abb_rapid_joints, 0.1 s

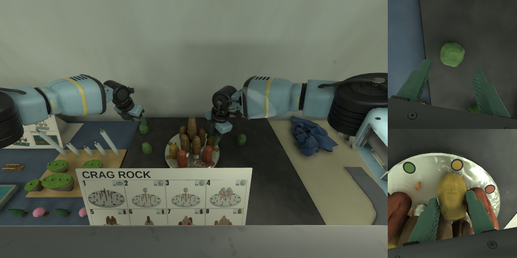R joints 109 19 -114 79 -72 66 113, 517 -81 97, -6 13 -99, -86 -51 -1, 37. L joints 108 32 -117 64 101 -55 14, 643 280 89, 24 -6 -97, -28 -96 -1, 58. Torso joints 492. Base. Head 0 46. Camera 128 0 567, 70 0 -72, 0 -100 0
T_ROB_R: MoveAbsJ [109.3,19.1,-113.7,79.2,-72.5,65.7,113.4], vmax, fine, tool0;
T_ROB_R: g_MoveTo 36.9;
T_ROB_L: MoveAbsJ [107.7,31.8,-117.3,63.6,100.8,-55.3,14.0], vmax, fine, tool0;
T_ROB_L: g_MoveTo 57.9;
Set_torso [492.3];
Set_base [0.0,0.0,0.0];
Set_head [0.0,45.9];

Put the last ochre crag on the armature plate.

T_ROB_R: MoveAbsJ [109.3,19.0,-113.7,79.1,-72.4,65.8,113.3], vmax, fine, tool0;
T_ROB_R: g_MoveTo 26.9;
T_ROB_L: MoveAbsJ [106.1,31.2,-117.0,62.2,100.6,-54.5,13.5], vmax, fine, tool0;
T_ROB_L: g_MoveTo 52.9;
Set_base [0.1,0.0,0.0];
